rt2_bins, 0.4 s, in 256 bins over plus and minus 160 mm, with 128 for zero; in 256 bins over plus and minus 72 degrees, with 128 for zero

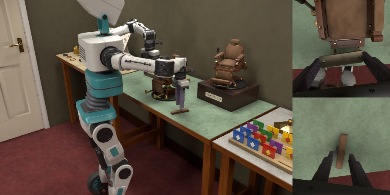R 406 -302 53, 0 0 -100, -8 -100 0, 40. L 350 -31 169, 4 2 -100, 29 -96 -1, 111. Base. Camera -349 -1596 753, 35 85 -40, 92 -40 -4

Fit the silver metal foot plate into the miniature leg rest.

0 128 128 128 128 128 128 175 127 115 78 128 127 121 54 128 128 128
